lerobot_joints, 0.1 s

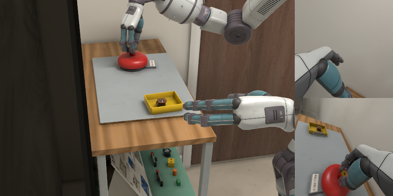R joints 25 30 18 96 57 -95 -49, 612 -472 90, 1 1 -100, 71 70 2, 16, tips 21 39 154, 34 75 154, 9 76 154. L joints 9 24 11 121 63 -47 41, 627 240 242, 38 -86 -33, -92 -35 -16, 119, tips 21 13 152, 30 -130 154, 6 -130 154. Torso joints 553. Base. Camera 992 884 684, -27 -82 -51, -95 31 0
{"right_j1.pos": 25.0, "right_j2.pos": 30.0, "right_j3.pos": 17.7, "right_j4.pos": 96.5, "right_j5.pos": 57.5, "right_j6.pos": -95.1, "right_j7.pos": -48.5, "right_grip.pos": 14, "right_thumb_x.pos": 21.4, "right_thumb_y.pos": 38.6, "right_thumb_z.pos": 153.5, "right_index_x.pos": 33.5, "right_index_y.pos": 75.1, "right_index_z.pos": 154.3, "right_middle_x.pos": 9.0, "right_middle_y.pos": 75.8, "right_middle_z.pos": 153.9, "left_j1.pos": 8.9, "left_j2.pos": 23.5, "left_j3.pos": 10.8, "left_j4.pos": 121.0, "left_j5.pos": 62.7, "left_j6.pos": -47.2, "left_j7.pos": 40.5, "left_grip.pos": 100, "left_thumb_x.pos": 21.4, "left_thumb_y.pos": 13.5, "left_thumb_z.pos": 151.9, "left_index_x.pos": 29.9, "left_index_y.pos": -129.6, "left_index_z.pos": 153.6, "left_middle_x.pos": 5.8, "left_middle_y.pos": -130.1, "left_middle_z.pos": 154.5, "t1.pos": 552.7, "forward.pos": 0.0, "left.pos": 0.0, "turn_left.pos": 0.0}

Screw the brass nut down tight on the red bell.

{"right_j1.pos": 21.8, "right_j2.pos": 25.4, "right_j3.pos": 20.4, "right_j4.pos": 103.6, "right_j5.pos": 43.9, "right_j6.pos": -90.4, "right_j7.pos": -30.1, "right_grip.pos": 0, "right_thumb_x.pos": 23.2, "right_thumb_y.pos": 56.1, "right_thumb_z.pos": 147.9, "right_index_x.pos": 32.5, "right_index_y.pos": 69.1, "right_index_z.pos": 151.3, "right_middle_x.pos": 8.2, "right_middle_y.pos": 70.1, "right_middle_z.pos": 151.6, "left_j1.pos": 8.7, "left_j2.pos": 23.5, "left_j3.pos": 10.9, "left_j4.pos": 120.8, "left_j5.pos": 63.0, "left_j6.pos": -47.1, "left_j7.pos": 40.3, "left_grip.pos": 100, "left_thumb_x.pos": 21.3, "left_thumb_y.pos": 13.5, "left_thumb_z.pos": 151.9, "left_index_x.pos": 29.9, "left_index_y.pos": -129.5, "left_index_z.pos": 153.6, "left_middle_x.pos": 5.8, "left_middle_y.pos": -130.0, "left_middle_z.pos": 154.5, "t1.pos": 553.5, "forward.pos": 0.0, "left.pos": -0.1, "turn_left.pos": 0.0}
